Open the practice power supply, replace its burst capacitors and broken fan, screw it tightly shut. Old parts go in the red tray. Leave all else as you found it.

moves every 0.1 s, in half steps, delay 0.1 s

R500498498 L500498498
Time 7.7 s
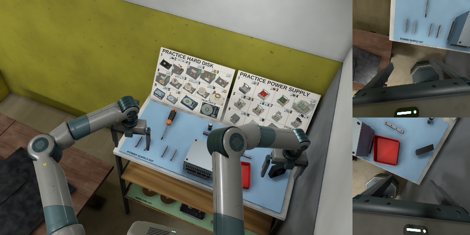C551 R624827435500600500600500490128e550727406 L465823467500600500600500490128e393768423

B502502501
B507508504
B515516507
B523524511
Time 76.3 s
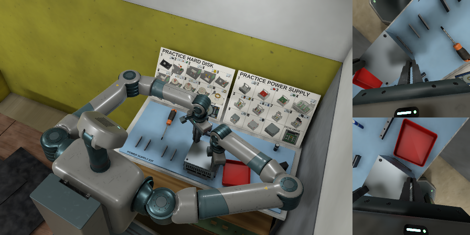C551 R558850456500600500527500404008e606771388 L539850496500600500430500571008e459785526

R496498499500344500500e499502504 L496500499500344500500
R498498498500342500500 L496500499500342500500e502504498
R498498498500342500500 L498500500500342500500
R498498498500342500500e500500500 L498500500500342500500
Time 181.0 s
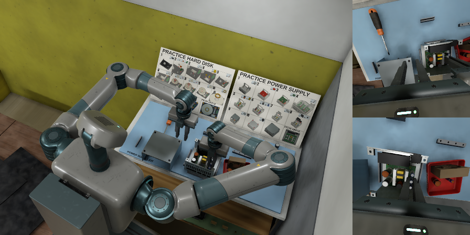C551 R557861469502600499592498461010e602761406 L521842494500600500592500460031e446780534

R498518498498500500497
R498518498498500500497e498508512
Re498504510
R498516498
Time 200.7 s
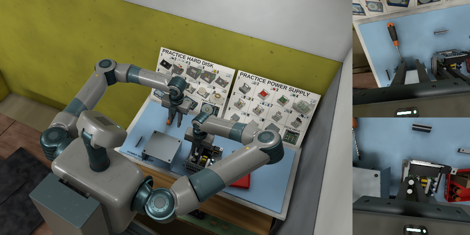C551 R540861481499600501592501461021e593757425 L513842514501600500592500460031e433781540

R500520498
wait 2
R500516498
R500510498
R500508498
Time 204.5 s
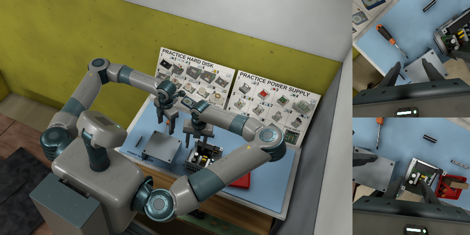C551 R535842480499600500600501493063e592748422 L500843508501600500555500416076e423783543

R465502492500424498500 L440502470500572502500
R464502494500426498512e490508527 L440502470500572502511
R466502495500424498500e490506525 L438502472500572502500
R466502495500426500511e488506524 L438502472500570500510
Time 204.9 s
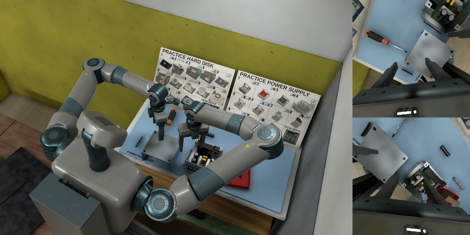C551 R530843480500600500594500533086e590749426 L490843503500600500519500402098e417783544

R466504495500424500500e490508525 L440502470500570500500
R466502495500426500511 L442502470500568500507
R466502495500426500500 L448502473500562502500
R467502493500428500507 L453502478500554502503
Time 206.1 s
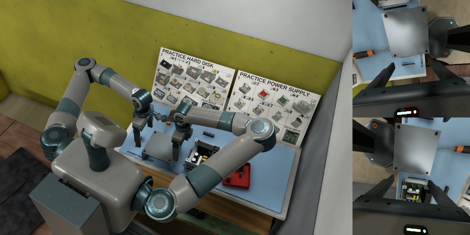C551 R520844478501600500539500592118e587751433 L476844497500600500461500408118e408785546

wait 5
R500498498 L500498498
hold
hold
R498522498500500502500 L503522496
R496546497 L503546494498502500500
R494572497 L505572495
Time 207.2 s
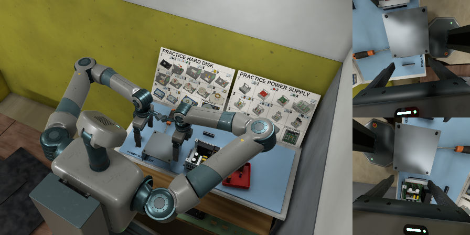C551 R520845478500600500539500592118e587753434 L477845497500600500461500408118e408786546

R494580499e498554526 L505582495
R494578499e498552524 L503578496
R494566497e497542520 L501568496
R492544499 L503544494
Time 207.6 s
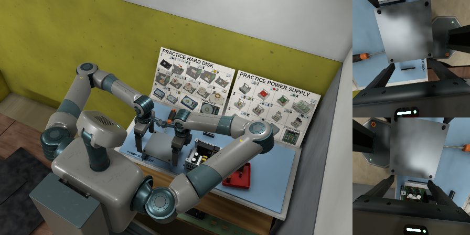C551 R519858478500600500539501592118e587761437 L477858496500600499460499408118e408795545

R490524500 L507524495502500500500
R487508504 L511508494
R487500504 L511502494
L511502494
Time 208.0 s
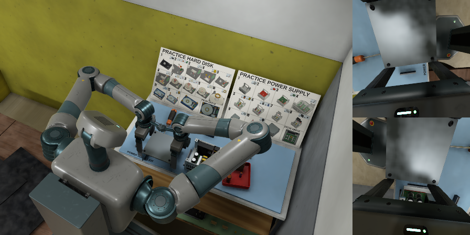C551 R518862478500600500539500592117e586762439 L478862496500600500461500408118e410797544

R489500502
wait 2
R489474502 L511476494e512480502
R491448503 L511452494e513462504
R489418502 L511420494
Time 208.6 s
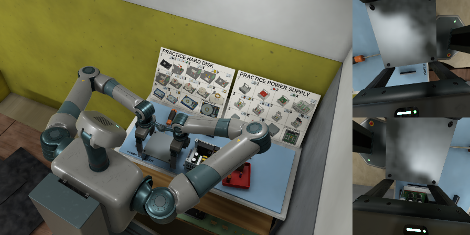C551 R518861478500600500539501592117e586761438 L478861496500600500461500408118e410795545

R489400502 L509400493
R488390502 L507388493
R489386502e491430478 L509386493
R494386501e492430474 L513384492
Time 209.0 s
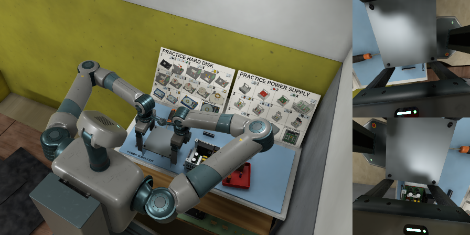C551 R518847478500600500539500592117e586752434 L478847496500600500461500408118e411785545

R506390499e498436465 L526388490
R538408492e518458442 L557408483
R576434484e537482419 L595432475
R609462477e553506399 L629460468
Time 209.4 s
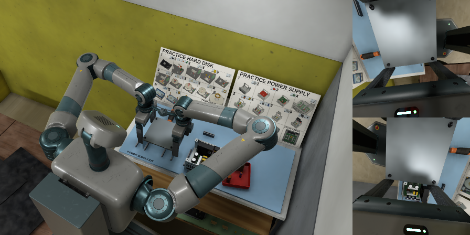C551 R522831478500600500539500592117e589744425 L482831495500600500461500408118e417775544

R630480473e558522390 L649480466
R638492472e554530389 L658490463
R639494470e548534390 L660494463
R636496472e541534395 L656496463
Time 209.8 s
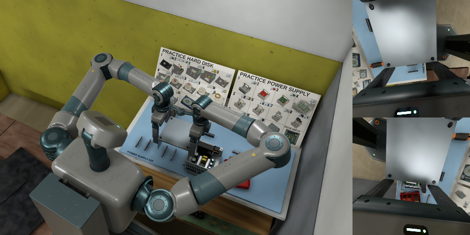C551 R543829474499600500539501592118e598748407 L503828491499600500461499408117e438772538

R628496472e531532408 L648498463
R607496477500500498500e522526429 L625498468
R580496483e514518450 L600498474
R544494491 L564496482
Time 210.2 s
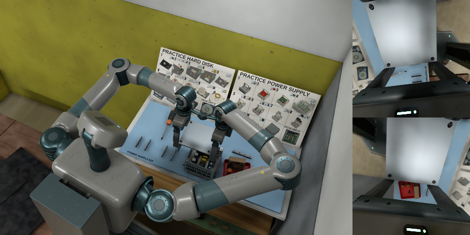C551 R564829469499600500539501592118e602753393 L524829486498600500461499408117e454772529

hold
hold
hold
hold
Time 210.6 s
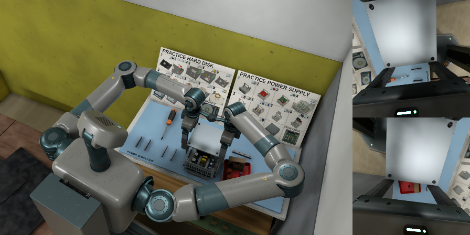C551 R569829468500600500540500592118e603753390 L529829485499600500460500408117e457772528

hold
R488496502
hold
hold
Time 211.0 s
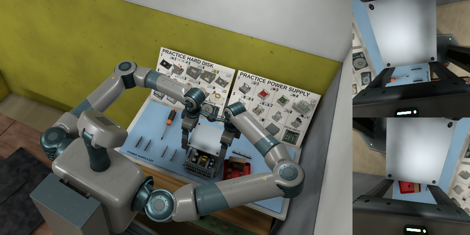C551 R569829468500600500540500592118e603753390 L529829485499600500460500408117e457772527

R485512504 L505510495
R483528503500500502500 L503526494500500500500
R483544503 L501540494
R483548503502500502500 L503544494
R483544503 L503540492
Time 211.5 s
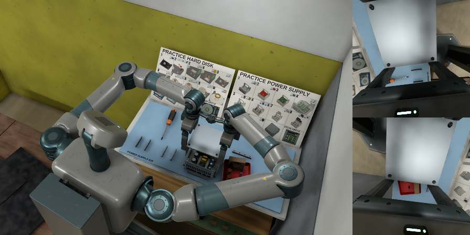C551 R569834468499600500540500592118e603756391 L529833485499600500460499408117e457775528

R486536502 L503534492500500500500
R486528502 L505528493
R488522502 L505522493
R488518502 L505518493
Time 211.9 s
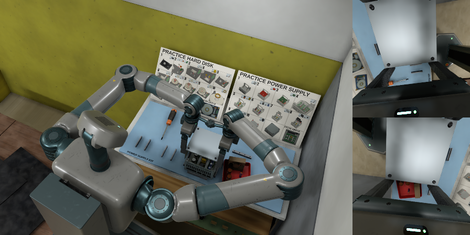C551 R569840468499600500540500592118e604759391 L529839485499600500460500408117e457779528

R487514504 L505514493
hold
R487502504
hold
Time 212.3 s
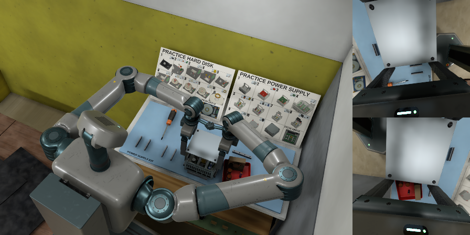C551 R569843468499600500540500592118e604761392 L529842485498600500460500408117e457780528

hold
hold
R488512502e498500512 L507512493
R488530502 L507530493
R488550502 L507550493
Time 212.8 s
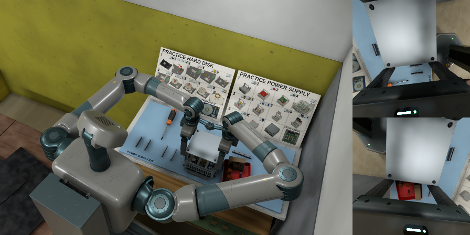C551 R569844468499600500540500592118e604761392 L529843485499600500460500408117e457782528

R488560502 L507560493
R488562502 L507562493
R488558502 L508558491
R488544502 L507546493
